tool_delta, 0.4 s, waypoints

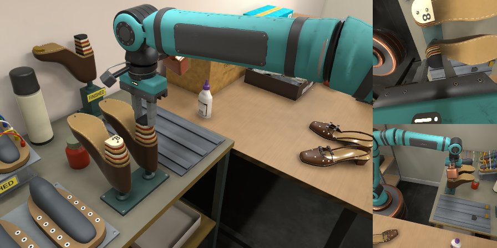R -90 412 612, 0 100 0, -80 0 61, 35. Base. Camera 622, 2 57 82, 100 -3 0

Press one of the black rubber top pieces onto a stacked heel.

R501501500500500500515 B500500500
